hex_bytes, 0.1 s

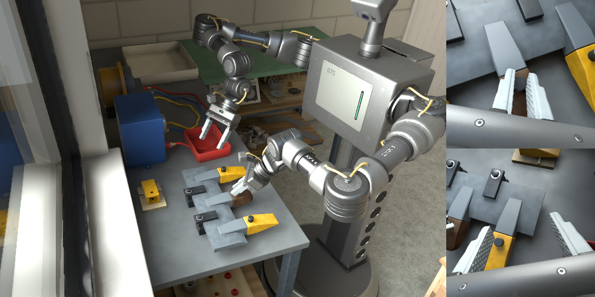R -24 773 1088, -42 79 -45, -73 0 68, 75. L 61 856 932, -60 79 13, 22 0 98, 16. Base. Camera 934, 1 59 80, 100 -2 0

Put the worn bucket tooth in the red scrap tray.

8008008008008008005228148007E7800800800FDA800800800
